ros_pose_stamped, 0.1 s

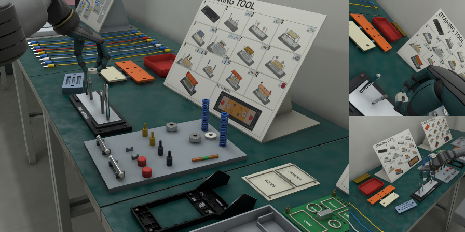R 436 85 114, 0 0 -100, 100 -1 0, 17, tips 12 23 104, 18 52 105, 3 54 105. Base. Camera 176 -867 434, 41 81 -42, 89 -45 1
pose: {position: {x: 0.4361, y: 0.0855, z: 0.1140}, orientation: {x: -0.709, y: -0.705, z: 0.000, w: 0.001}}
gripper: {position: 0.0174}
thumb: {thumb_x: 0.0124, thumb_y: 0.0232, thumb_z: 0.1043}
index: {index_x: 0.0180, index_y: 0.0521, index_z: 0.1050}
middle: {middle_x: 0.0034, middle_y: 0.0542, middle_z: 0.1052}
base: {forward: 0.0000, left: 0.0000, turn_left: 0.000}

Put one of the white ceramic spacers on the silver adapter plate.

pose: {position: {x: 0.4361, y: 0.1056, z: 0.0990}, orientation: {x: -0.709, y: -0.706, z: -0.003, w: 0.002}}
gripper: {position: 0.0026}
thumb: {thumb_x: 0.0131, thumb_y: 0.0333, thumb_z: 0.1015}
index: {index_x: 0.0176, index_y: 0.0465, index_z: 0.1032}
middle: {middle_x: 0.0037, middle_y: 0.0498, middle_z: 0.1038}
